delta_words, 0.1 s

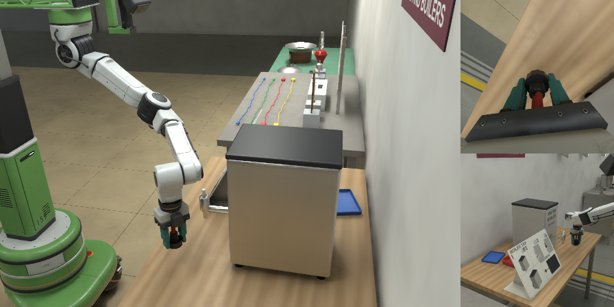R -192 806 1033, 0 100 0, 84 0 55, 44. Base. Camera 888, -1 44 90, 100 3 0

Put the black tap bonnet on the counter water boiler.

R right 4 up 21 near 6 ccw 22 close 10 B500500500
